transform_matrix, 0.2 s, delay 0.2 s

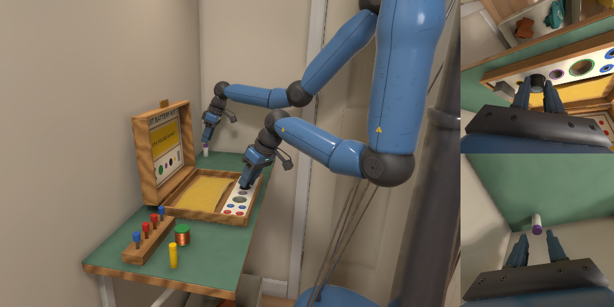R 686 -292 82, 34 3 -94, -10 100 0, 38. L 409 20 49, 41 -9 -91, 41 91 10, 28. Base. Camera 174 861 430, 31 -90 -31, -94 -33 1
right matrix: -0.936 -0.096 0.340 0.686 -0.090 0.995 0.033 -0.292 -0.341 0.001 -0.940 0.082; gripper: 0.038
left matrix: -0.814 0.411 0.411 0.409 0.413 0.906 -0.089 0.020 -0.409 0.097 -0.907 0.049; gripper: 0.028
base: 0.000 0.000 0.000

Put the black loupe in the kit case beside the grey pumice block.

right matrix: -0.936 -0.096 0.339 0.687 -0.090 0.995 0.034 -0.292 -0.341 0.001 -0.940 0.082
left matrix: -0.814 0.412 0.410 0.410 0.414 0.906 -0.088 0.020 -0.407 0.098 -0.908 0.047; gripper: 0.043
